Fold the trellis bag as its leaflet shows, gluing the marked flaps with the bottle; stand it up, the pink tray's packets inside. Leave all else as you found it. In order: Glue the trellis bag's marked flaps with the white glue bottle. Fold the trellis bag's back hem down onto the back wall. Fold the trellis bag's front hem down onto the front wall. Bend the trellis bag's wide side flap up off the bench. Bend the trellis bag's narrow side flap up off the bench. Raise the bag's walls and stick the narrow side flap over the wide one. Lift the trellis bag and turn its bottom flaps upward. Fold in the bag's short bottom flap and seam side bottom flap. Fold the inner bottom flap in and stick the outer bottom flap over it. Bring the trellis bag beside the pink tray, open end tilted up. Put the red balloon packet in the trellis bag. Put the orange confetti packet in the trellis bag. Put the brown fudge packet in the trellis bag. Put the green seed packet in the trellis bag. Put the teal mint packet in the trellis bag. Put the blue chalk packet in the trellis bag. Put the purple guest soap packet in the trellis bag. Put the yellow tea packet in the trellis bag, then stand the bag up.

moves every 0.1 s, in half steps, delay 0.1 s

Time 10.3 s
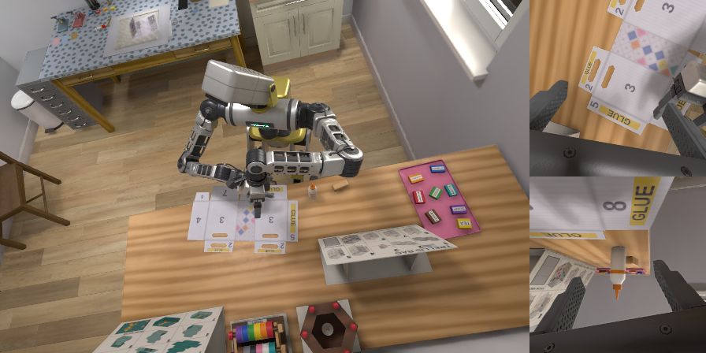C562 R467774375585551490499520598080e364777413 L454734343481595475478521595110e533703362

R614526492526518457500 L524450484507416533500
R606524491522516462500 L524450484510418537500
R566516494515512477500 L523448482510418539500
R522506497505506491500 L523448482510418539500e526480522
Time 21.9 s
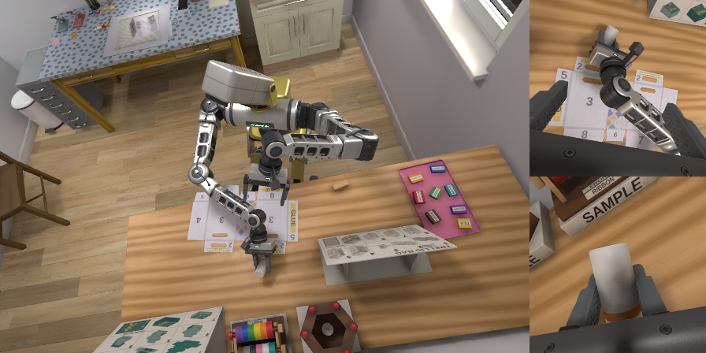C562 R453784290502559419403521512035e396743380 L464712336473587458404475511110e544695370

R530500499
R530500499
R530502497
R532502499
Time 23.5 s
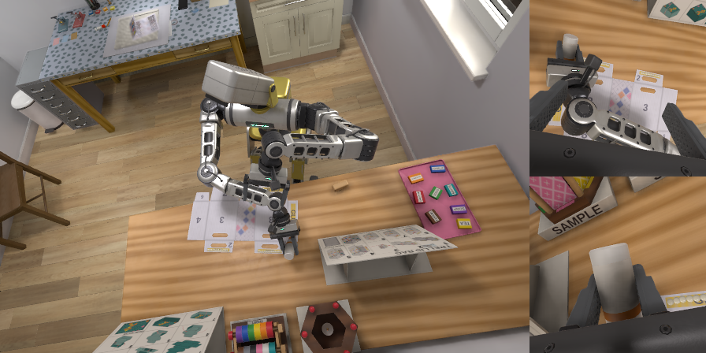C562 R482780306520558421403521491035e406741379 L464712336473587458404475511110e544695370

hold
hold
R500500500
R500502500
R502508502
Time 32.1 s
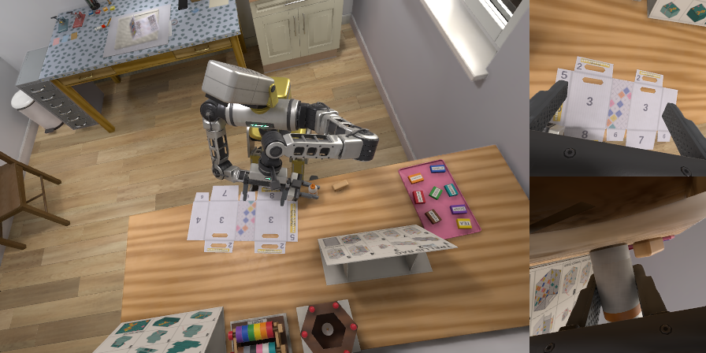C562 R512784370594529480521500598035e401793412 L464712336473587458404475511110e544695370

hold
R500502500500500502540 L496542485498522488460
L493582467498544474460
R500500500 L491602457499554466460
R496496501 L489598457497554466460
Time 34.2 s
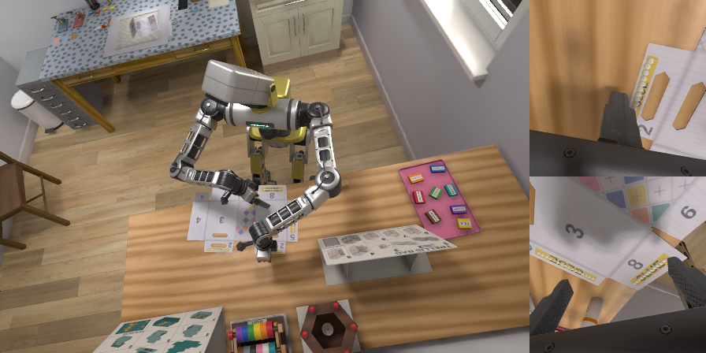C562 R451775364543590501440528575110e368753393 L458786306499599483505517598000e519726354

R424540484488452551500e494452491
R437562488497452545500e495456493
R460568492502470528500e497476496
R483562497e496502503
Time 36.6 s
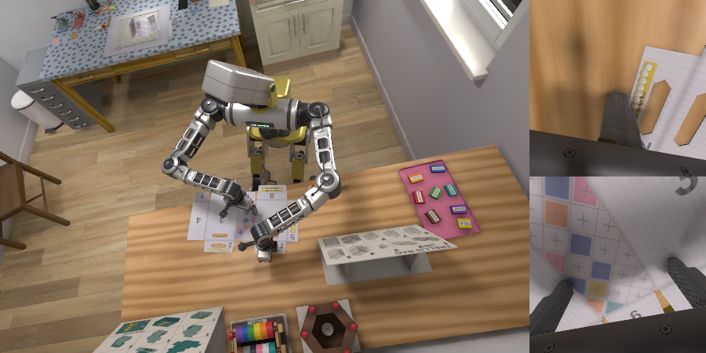C562 R430793359500600500408500539109e365744392 L457793307499598482506518598000e519729354

L501492506
L501484506
L502478510
L501472516
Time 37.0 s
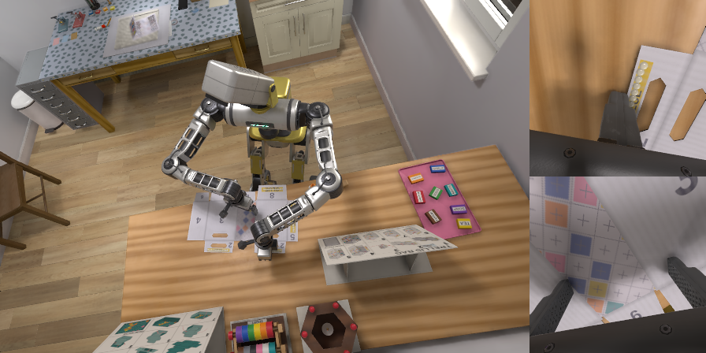C562 R430793359500600500408500539109e365744392 L458790308499598482505518598000e520728354

L500468524
L500468536
L499474547
L501488557
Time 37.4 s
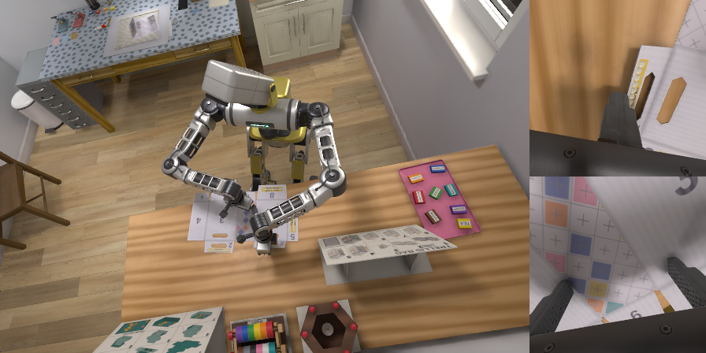C562 R430793359500600500408500539109e365744392 L458783313499598481505519598000e523724355

L502502561
L501516559
L502522552
L503534542
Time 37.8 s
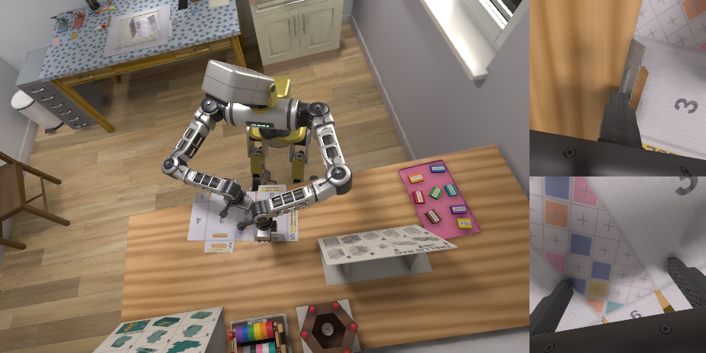C562 R430793359500600500408500539109e366744392 L458783325499598482506518598000e527723355

L500540528
L500540514
L501534506
L500520502
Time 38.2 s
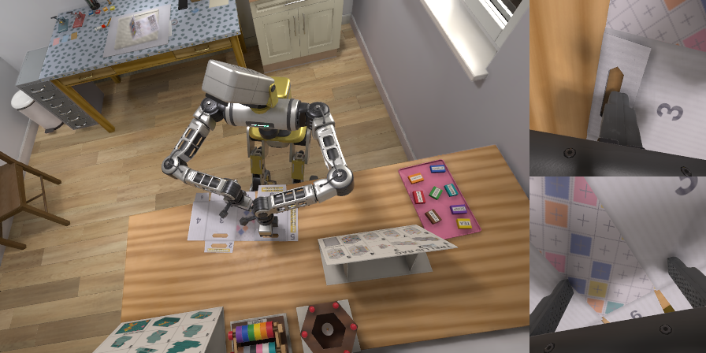C562 R430793359500600500408500539109e366744392 L459791330499598482505518598000e529726355

L500508500
hold
hold
R496480503 L507484503
R486450504 L513464508502500500540e517474505
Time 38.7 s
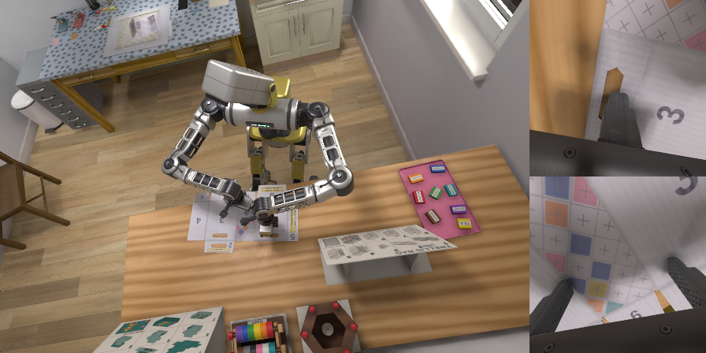C562 R430793359500600500408500539110e366744392 L459792330499598482506518598000e529727355

R459442496 L514452514500500500540
R431460485500502500460 L508456525500506500540
R419478464498518498460 L498470541503528495540
R425484447494536499460 L489480556507552493540
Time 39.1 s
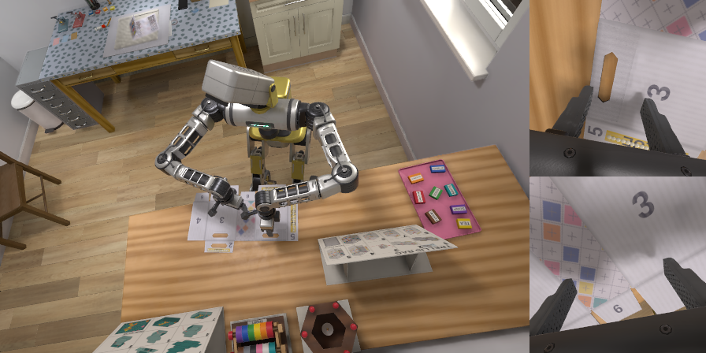C562 R419783357500600500409500541085e360739395 L461783335498599483509517598071e532722357

R436490427492554499460 L478490566509564491530
R444494414491566497460 L470498568511566490500
R456498404489570498469 L459504559509566493500
R466500400489572498500 L449508549509564494500
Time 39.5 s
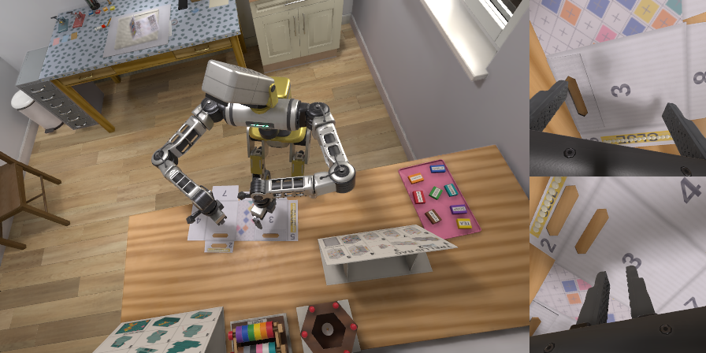C562 R406781341501600494433505574005e357737398 L456781348499599490553509584110e530721356

R482504398489572494500 L439510538509564494500
R493506394487572492500 L432514531510566496500
R501508392487572492500 L429516525510566496500
R506506398489568492500 L432516521508560497500
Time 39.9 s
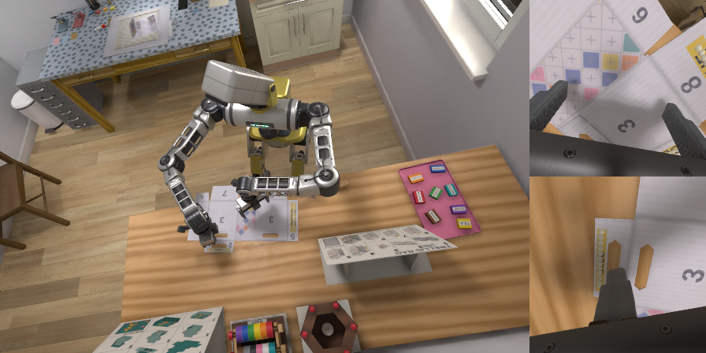C562 R402782320500599487479513597000e365737391 L443784356499600497587502550110e517723354

R506504434493544495500 L456510513504538499500
R504502475
L498500500500502502500
R502500500498500500500 L500500500
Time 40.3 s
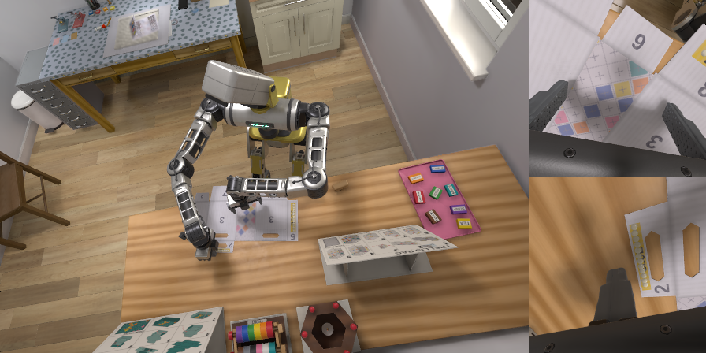C562 R402782309499599484505516598000e377736385 L435785359500600500596500529110e507725355

hold
hold
R502514500 L500524500500498500500
R502528502500498500500 L500546502
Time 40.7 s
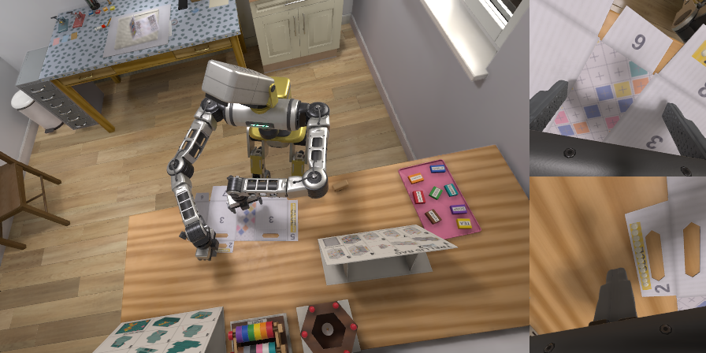C562 R402782309499599483506517598000e376736385 L435786359499600500596501529110e508725355

R502536502 L500546502500498498500
R502532502 L500528502
R502532502 L500514502
R502532502500498500500
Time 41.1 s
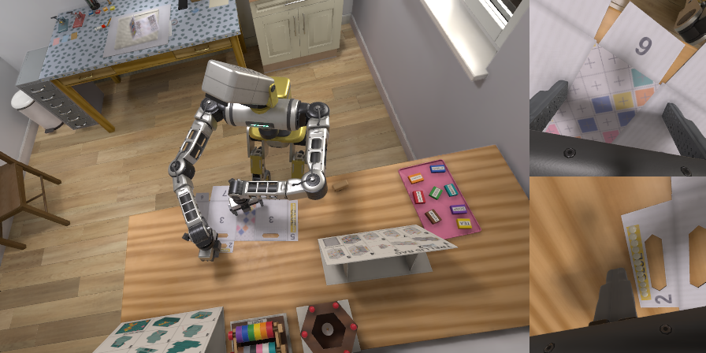C562 R403789309499599483505517598000e376739385 L435793359500600500595500530110e507729355

R501520504
R499506506
R499502508
R501500508
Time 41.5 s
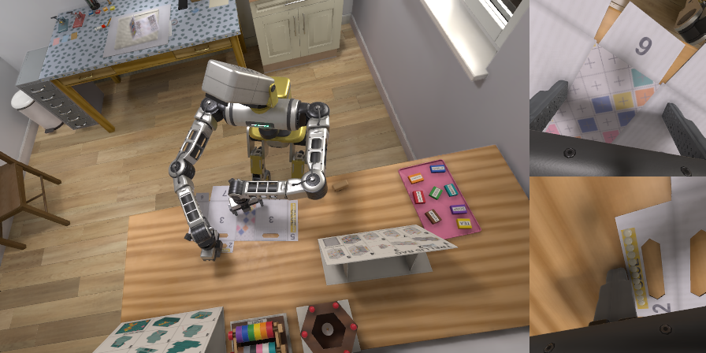C562 R403793310499598483504517598000e375741386 L435793359500600500595500530110e507729355

R501496508
R501492506
R501484508
R502476510
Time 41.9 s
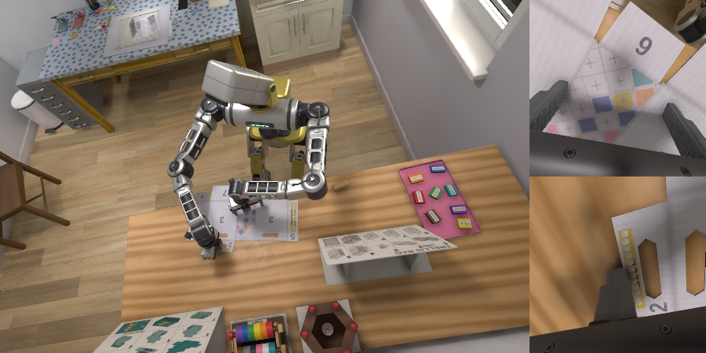C562 R403791311499598482504518598000e374741386 L435793359500600500595500530110e507729355

R503470516
R504468524
R504468536
R503474544
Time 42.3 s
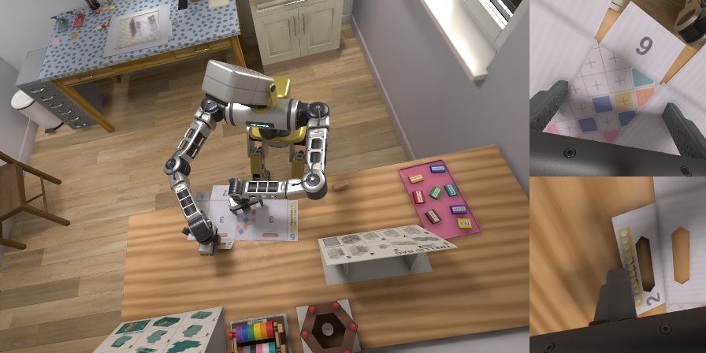C562 R403785314499598481504519598000e371739388 L435793359500600500595500530110e507729355

R505488554
R504502560
R504520560
R502528552
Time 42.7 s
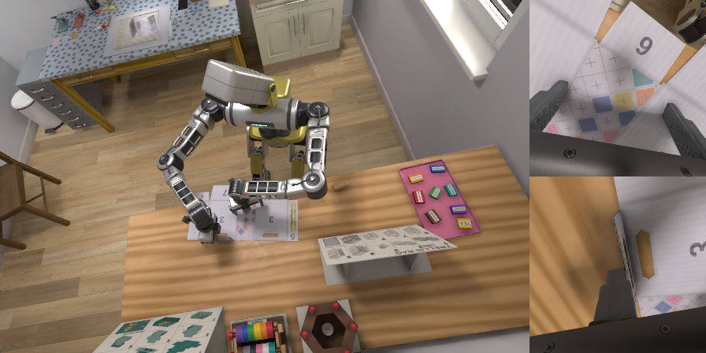C562 R404781323499598482504518598000e364738392 L435793359500600500595500530110e507729355

R501534542
R501540530
R501540516
R499534506
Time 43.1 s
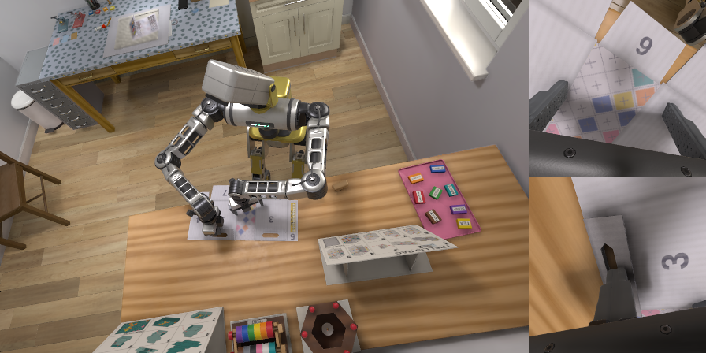C562 R404789333499598482504518598000e358742397 L435793359500600500595500530110e507729355

R500520502
hold
hold
R498500500
R489480506
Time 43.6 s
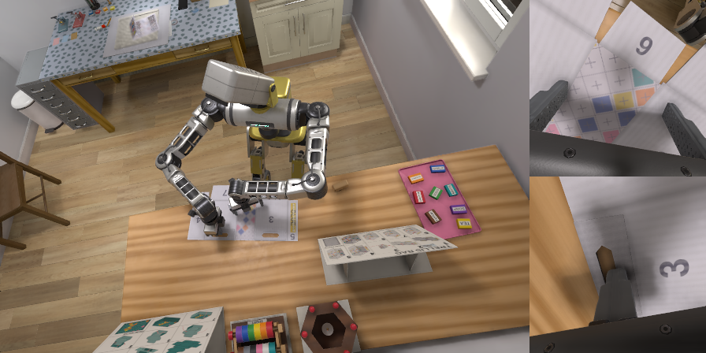C562 R404792333499598482504518598000e358744398 L435793359500600500595500530110e507729355

R476456512500504500524
R460450516502522498500
R447462523503544495500
R431480527505568495500
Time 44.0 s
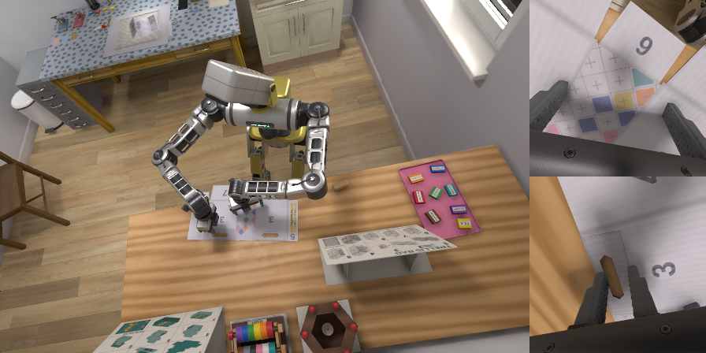C562 R398784337498599484515517598024e355741400 L435793359500600500595500530110e507729355

R422490533507584495500
R416496534507592495500
R416498534506594497500
R418500531506594497500
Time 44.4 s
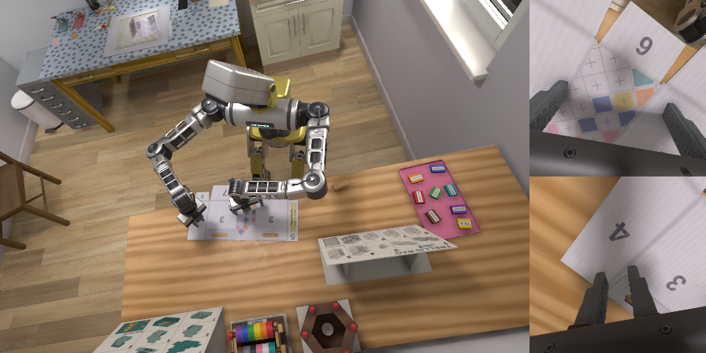C562 R381782344494599490569511572024e348739408 L435793359500600500595500530110e507729355

R422504529504594499500
R420518521504594501500
R423530514503586504500
R451524508500556502500
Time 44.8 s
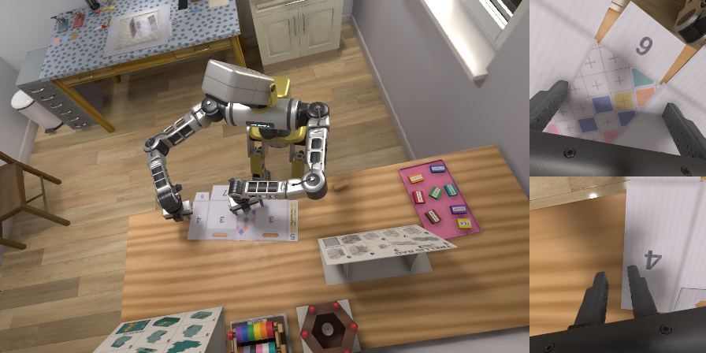C562 R364784349491600499599510512024e343740415 L435793359500600500595500530110e507729355

R480510503
R498500498
hold
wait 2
R502514500
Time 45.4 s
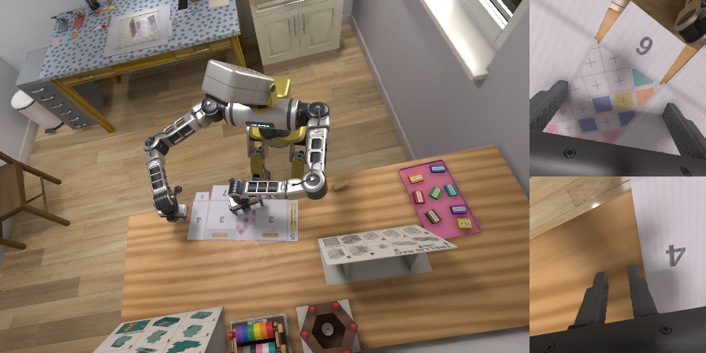C562 R360786350490599500599510496024e342741417 L435793359500600500595500530110e507729355

R504526499
R504532501
R504530501
R504520501
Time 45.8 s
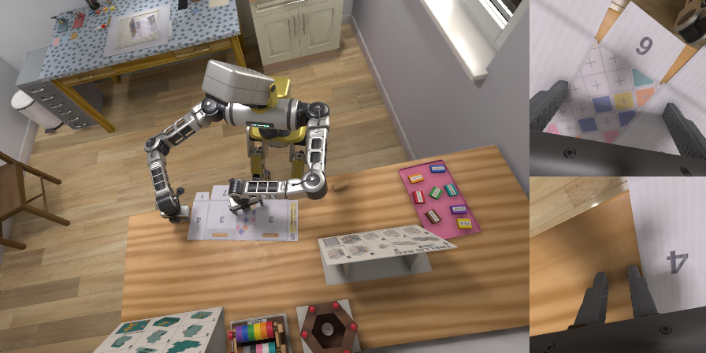C562 R361790350490599500599510496024e342742418 L435793359500600500595500530110e507729355

R508508499
R510502498
R512502498502500500500
R508496499
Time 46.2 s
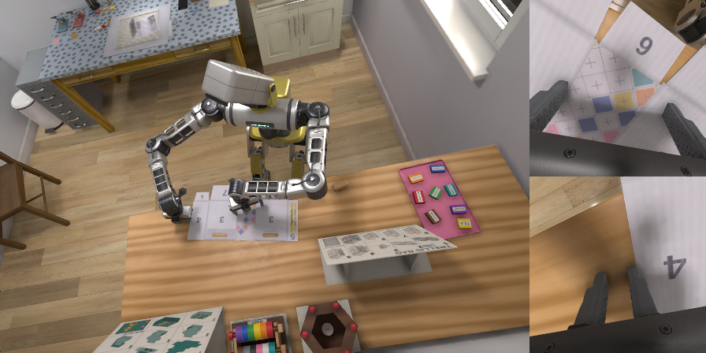C562 R362792350489599500599511496023e342743417 L435793359500600500595500530110e507729355

R508490499
R508482499499500496500
R512478498498500490500
R518470499499498480500
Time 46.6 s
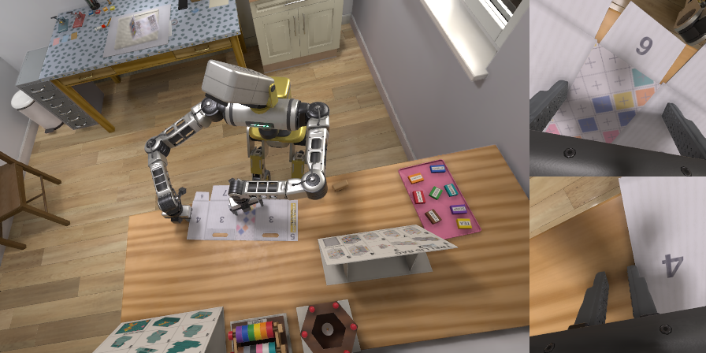C562 R362790350490599501599510495023e343743417 L435793359500600500595500530110e507729355

R526462498500498472500
R538458498499498468500
R552458498499500466500
R566466498499498466500
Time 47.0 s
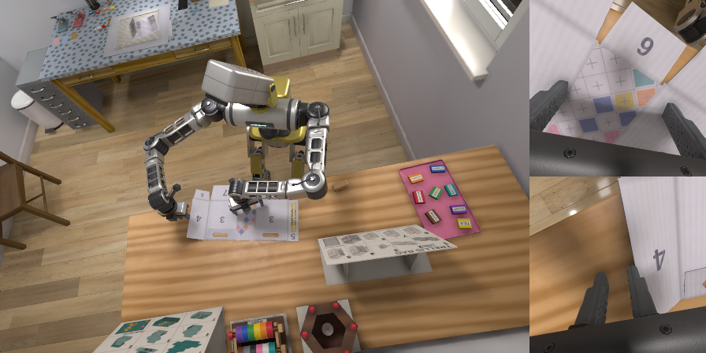C562 R367781350508600499600492495023e342741418 L435793359500600500595500530110e507729355

R577480498499498468500
R566488498500500474500
R558498497500500478500
R542506497499500482500
